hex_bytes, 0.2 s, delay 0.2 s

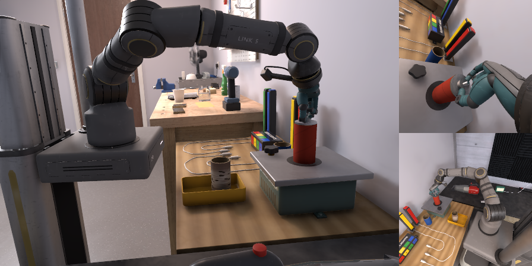R 263 157 698, 0 100 0, 64 0 77, 11, tips 14 22 91, 14 55 92, 5 37 52. Base. Camera 365, -1 24 97, 100 5 0

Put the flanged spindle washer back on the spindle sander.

8008007F4800800800DC68007C08197F185F824800800800800800800
